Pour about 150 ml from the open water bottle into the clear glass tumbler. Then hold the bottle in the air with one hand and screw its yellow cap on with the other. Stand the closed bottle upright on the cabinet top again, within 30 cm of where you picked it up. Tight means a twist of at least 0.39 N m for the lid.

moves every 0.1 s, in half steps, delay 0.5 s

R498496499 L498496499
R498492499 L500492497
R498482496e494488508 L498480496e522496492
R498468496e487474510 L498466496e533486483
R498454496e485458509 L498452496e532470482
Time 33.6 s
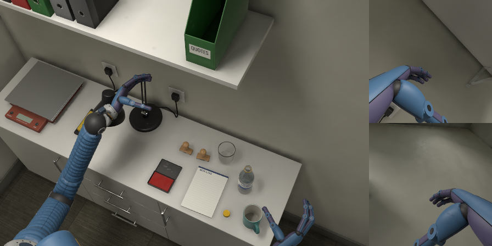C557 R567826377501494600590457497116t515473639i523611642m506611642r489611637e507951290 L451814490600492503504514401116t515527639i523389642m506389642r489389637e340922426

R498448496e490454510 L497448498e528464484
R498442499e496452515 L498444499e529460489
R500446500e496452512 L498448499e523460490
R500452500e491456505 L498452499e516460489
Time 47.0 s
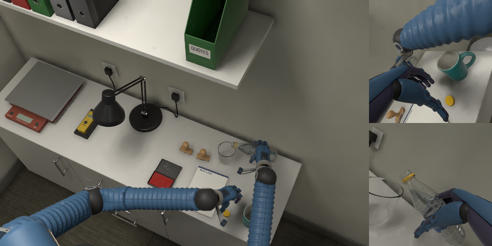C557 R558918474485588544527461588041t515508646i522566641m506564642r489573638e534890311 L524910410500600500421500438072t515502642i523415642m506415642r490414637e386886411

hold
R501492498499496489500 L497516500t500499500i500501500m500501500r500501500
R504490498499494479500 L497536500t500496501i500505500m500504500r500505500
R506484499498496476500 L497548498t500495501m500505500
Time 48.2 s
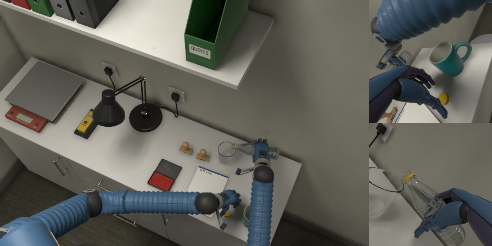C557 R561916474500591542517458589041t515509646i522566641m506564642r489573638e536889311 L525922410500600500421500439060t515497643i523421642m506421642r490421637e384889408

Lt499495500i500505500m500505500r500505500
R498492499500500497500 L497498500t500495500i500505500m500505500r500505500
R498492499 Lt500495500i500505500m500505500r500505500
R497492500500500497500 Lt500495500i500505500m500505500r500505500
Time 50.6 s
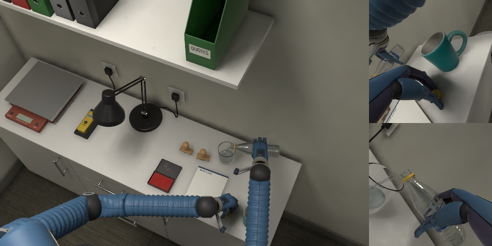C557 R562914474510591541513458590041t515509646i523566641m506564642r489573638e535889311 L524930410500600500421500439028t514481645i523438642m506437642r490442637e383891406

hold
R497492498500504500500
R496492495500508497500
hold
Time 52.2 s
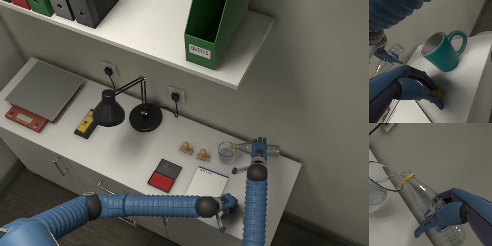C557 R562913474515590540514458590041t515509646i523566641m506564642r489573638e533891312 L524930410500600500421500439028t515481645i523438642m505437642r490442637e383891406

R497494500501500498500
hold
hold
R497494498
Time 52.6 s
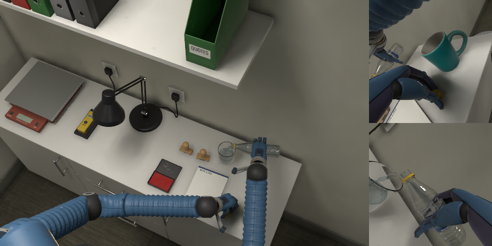C557 R562912473516590540514458590041t515509646i523566641m506564642r489573638e533891312 L524930410500600500421500439028t515480645i523438642m505437642r490442637e383891406

hold
hold
R498494499
hold
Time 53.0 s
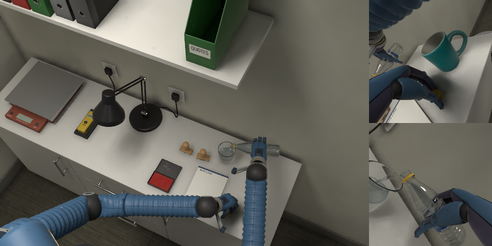C557 R562912474517590540513457590041t515509646i523566641m506564642r489573638e533891312 L524930410500600500421500439028t515480645i523438642m505437642r490442637e383891406

R498494499
R498494499500500497500 Lt501482500
R498492499
hold
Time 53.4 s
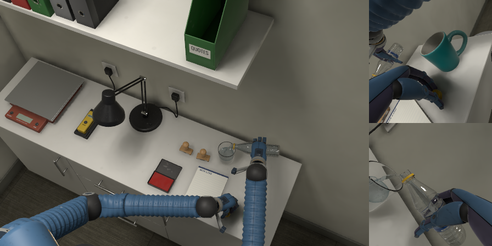C557 R562912473517590540513457589041t515509646i523566641m506564642r489573638e533891311 L524930410500600500421500439028t515480645i523438642m505437642r490442637e383891406

hold
R498494499500500497500
hold
R497494498500500500500
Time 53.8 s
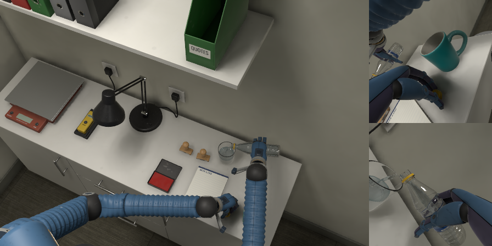C557 R563912473518590540513457590041t515509646i523566641m506564642r489573638e533891311 L524930410500600500421500439028t515480644i523438642m505437642r490442637e383891406

R496504499501500511500
R496514499503500525500
R493514499504500534500
R491504498503500535500
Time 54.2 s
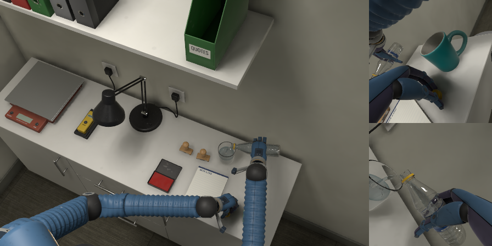C557 R563912473518590540513457590041t515509646i523566641m506564642r489573638e533891311 L524930410500600500421500439028t515480644i523438642m505437642r490442637e383891406

R493482492503500535500
R495456484503498535500 L497496500
R494446478503498535500 L497476500500498500500
R492448474505498536500 L499452502500496500500
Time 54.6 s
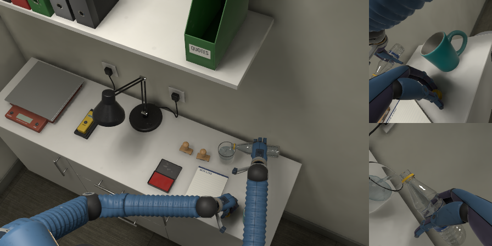C557 R562914473511591541516458589041t515509646i523566641m506564642r489573638e533891311 L524930410500600500421500439028t515480644i523438642m505437642r490442637e383891406

R489456471505498536500 L502428501500492500500t500489501i499507498m501504499
R490458467503498535500 L502414501500488500500e526482512
R487464465502498537500 L502400504500484500500e533478513
R485468463502498537500 L502396507500480500500t501489500e540474513
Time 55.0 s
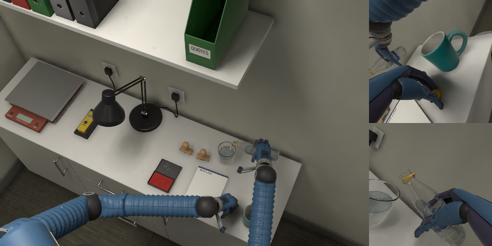C557 R559910472484589543528462588041t515509646i523566641m506564642r489573638e537889309 L524929410500600500421500439028t515480644i523438642m505437642r490442637e383891406

R482472461503496535500 L507392508500480500500t501488500i499508497m500505498
R483476459503496535500 L510392510500480500500t501486500i499509497
R485480458503498535500 L513394515500478500500t502483500m500506497
R480486457503498535500 L517396518500478500500i499509497e561454517
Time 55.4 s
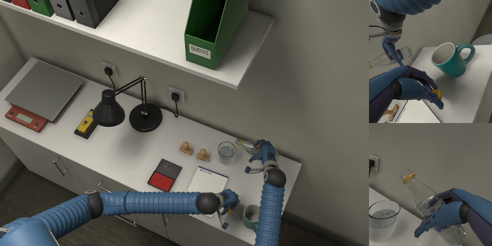C557 R557902466463581545535467588041t515509646i523566641m506564642r489573638e538889305 L525917410500600500424500435028t514480645i523437642m506437643r490442637e386889408

R480488457503498535500 L518396522502478501500t502483500i499510496e558426543
R480492457502498537500 L522398527502478501500e555404560
R481494460503498535500 L525400532500476500500e551386568
R479498461503498535500 L531406535500474500500t501486500i498508497m500505498e551372568
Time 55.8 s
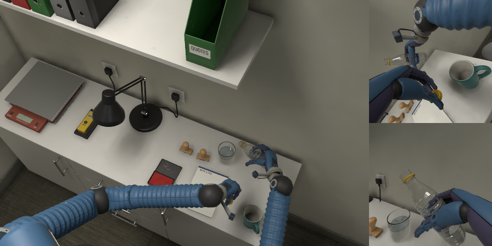C557 R552896458440565546542477588040t515509646i523566641m506564642r489573638e537892297 L527892413500600499436500423028t514480645i523438642m506437643r490442637e398882410

R483498464503498532500 L538414542500474500500t501489500i498507498e551362562
R485498468504498528500 L543426546500472500500e549364548
R487500475502498524500 L543444549500472500500t502487501i499508498e547378531
R486502479501498521500 L543464549500474500500t502485500i499509497e545394517
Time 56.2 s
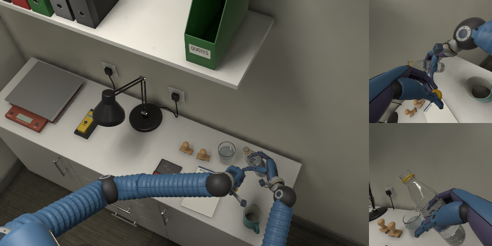C557 R548893448424546547546487588040t515509646i523566641m506564642r489573638e532897291 L532872418500600500450500413027t515480645i524438642m506437642r490442637e408863422

R491500483501498518500 L538488545500476500500t501484500i499510497m499506498e540422503
R491500485502498514500 L532504537501480498500t501483500e534446496
L522516527501488498500t501487500i499509497m500505498e522460497
L514518518501494498500t501489501i499508498e516466499
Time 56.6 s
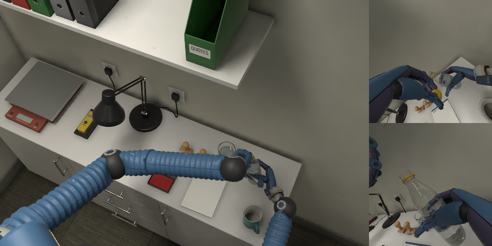C557 R545893442416528547547494588040t515509646i523566641m506564642r489573638e527900287 L540857426500600500466500406028t515480644i523437642m506437642r490442637e416841431

L505512509t501490501i499507498e510484497
Lm500505499e508494496
R498494499500500500500
Lm500504499
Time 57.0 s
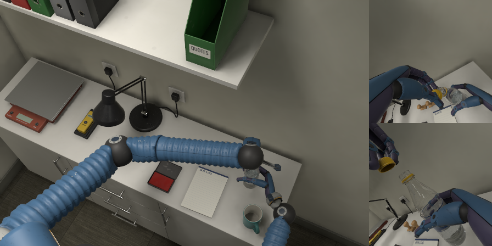C557 R542894438412515546546500589040t515509646i523566641m506564642r489573638e523903285 L549855436499600500484500401027t515479644i523437642m505437642r490442637e424821434

L497498498
R494496501502500501500 L497502498e505498496
R492496504505500504500 L495508496500500497500e502492501
L494510498e503488502
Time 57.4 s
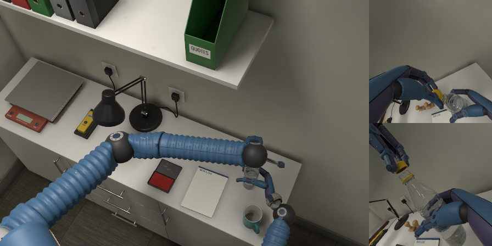C557 R542893438412515546546500589040t515509646i523566641m506564642r489573638e523903285 L551857438500600500486500401028t515480645i524438642m506437642r490442637e425819434

R496494502 L496510499e504488501
L496510499e508488499
R498496499501498498500 L496506499500506500500e502480504
R500494497501488498500 L496502499500540500500e473470525
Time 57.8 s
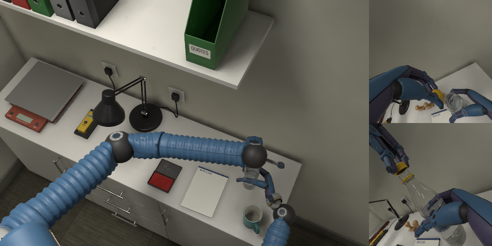C557 R542893438412513546546500589040t515509646i523566641m506564642r489573638e522904285 L551858438500600500485500401028t515480645i524438642m506437643r490442637e424818435

R500494497500476497500 L496500499500578500500t500489500
R498494496498472499500 L493500499500598500500t499487500i498508497m500505498e436516537
R500492497500472500500 L493500499500604500500t499485500i498509497
R501492496501470498500 L494500498498602499500t500483500i498510497m500506498
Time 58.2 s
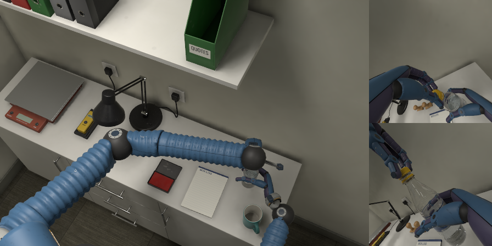C557 R542893439412512546546500589040t515509646i523566641m506564642r489573638e521904286 L551861437501600500485500401028t515480645i524438642m506437643r490442637e424816436

R501492496500472497500 L496498499500598497500i499510497e460508519
R504494495500474497500 L497498500500592497500e475484516
R502494497501476498500 L496498499500586497500e488448516
R500492497501476498500 L496498499498580499500e502448507
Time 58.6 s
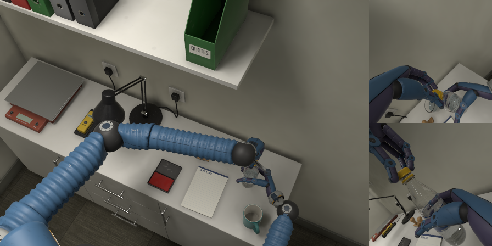C557 R542894438406511533534500594040t514510646i522566641m506564642r489573638e525901291 L550861437500600500443500418028t515480645i523438642m506437642r490442637e414813443

R500492497500478497500 L496496502498576499500
R500492497500478497500 L497498500498576499500
R500496497500478497500 L496502499498580499500
R501494498501476498500 L497500500498584499500e555536464
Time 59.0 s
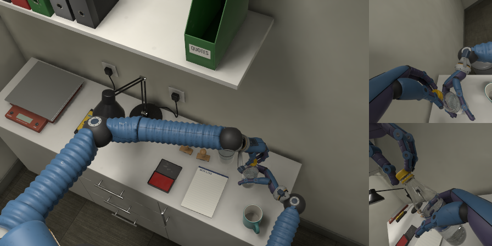C557 R542894436402511514514500599040t514510646i522566641m506564642r489573638e531896299 L550862437500600501403500475027t515480645i523438642m506437642r490442637e404812448

R501494498501476498500 L497500500500588500500
R500494497500474497500 L497500498500594500500e590490449
R500492497500472497500 L498498496500600500500e606472435
R501490498501470498500 L498496499500602500500
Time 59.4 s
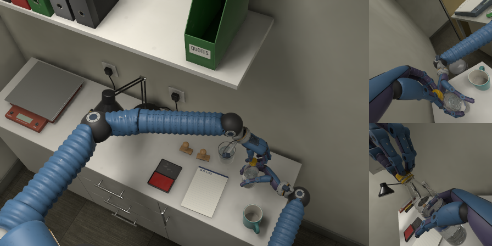C557 R542893435401511498497500600040t514510646i522566641m506564641r489572638e535891306 L550862438500600501405500531027t515479645i523438642m506437643r490442637e405808448

R501494498502474497500 L498498496499592502500
R498494499502484497500 L496498495499554502500
L494498495500520500500
hold
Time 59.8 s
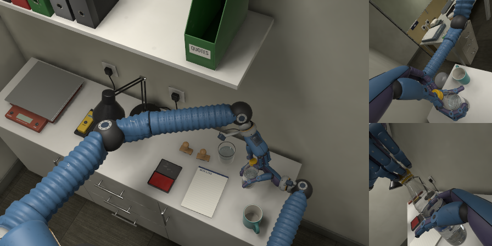C557 R543894433403511480480500598040t514510646i522566641m506564641r489572638e538886315 L550862438500600501441500581027t515479645i523438642m506437643r490442637e417811441

hold
hold
L498500496499506502500t500489500i499507498m500505498
L498500496500510500500t500497500i500502499m500501499
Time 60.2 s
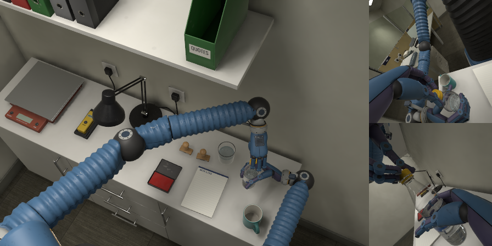C557 R544893432407511464463499593040t514510646i523566641m506564641r489572638e540879325 L550862438501600500497500600027t515479645i523438642m506437643r490442637e435806428

L498498496500508500500t500501500i500499500m500499500
R498492499501502498500 L494498498500496500500r500499500e515492491
R494492501501516498500 L494498498500456500500t500501500i500499500m500499500r500498500e467490533
R493494499500530500500 L493498499500414500500i500499500m500499500
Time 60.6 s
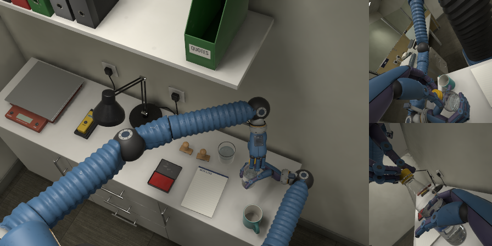C557 R544893432408512463463499593040t514510646i523566641m506564641r489572638e540879325 L550862439501600500499500600027t515479645i523438642m506437643r490442637e436806427

R490494500500536500500 L491498498498396499500t500502500i500497500m500496500r500496500e401514572
R492494501500536500500 L494494495498396499500t500507500i499492500m500492500r500491500e409512559
R496494499501534498500 L496494495500402497500t501512499i499488499m500490499r500488500e426498546
R497496498500532500500e486526449 L499496494500410497500i500491500r500488500
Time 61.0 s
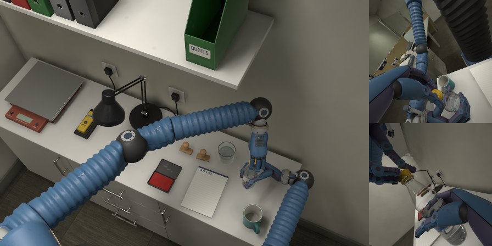C557 R544893432407512464464499593040t514510646i523566641m506564641r489572638e540879325 L550862438501600500502500600031t515482645i524436642m506436643r490441637e437805427

R496496499500530500500 L501496496498416496500t500505499i500496500r500492500
R494496501500526500500 L498494496498424496500
R494496501500524500500 L495496496500430497500t500499500r500498500e487440510
R493496502500524500500 L497494498500434497500
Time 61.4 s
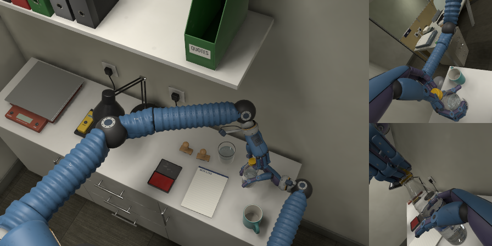C557 R543893434402512486486499599040t514510646i523566641m506564641r489572638e537888312 L549862439499600501439499579038t514485645i523432642m506431643r490436637e417805442

R493498502500528500500 L495498496501448488500e492472504
R495492504501534498500 L491500495503466477500
R493494502501538498500 L485506496505476471500
R490500503500538500500 L486510495505480468500
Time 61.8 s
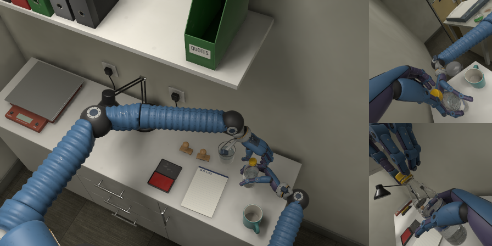C557 R542893435401512508508499600040t514510646i523566641m506564641r489572638e533893301 L550862438500600500404500529055t515494644i523424642m506424642r490424638e406796449

R494498501500526500500 L489506494505480468500
R497496500500512500500 L491508493505480471500
L492508494505482474500
L492506497504484475500
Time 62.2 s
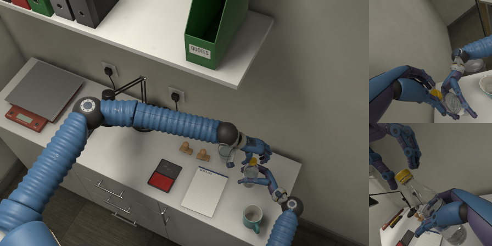C557 R542893438406512531531499595040t514510646i523566641m506564641r489572638e526900290 L549863438511599503401511490054t515493644i523424642m506424642r490423638e399789452

L494502498502490484500e485558496
L496498499
L497494500501498498500
hold
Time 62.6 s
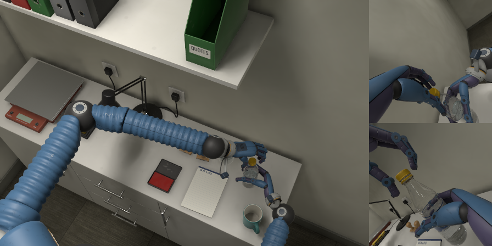C557 R542893439412512546546500589040t514510646i523566641m506564641r489572638e523903285 L548864437529595508407530478054t515493644i523424642m506424642r490423638e392800455

hold
R498496499501500498500 L497496500
hold
hold
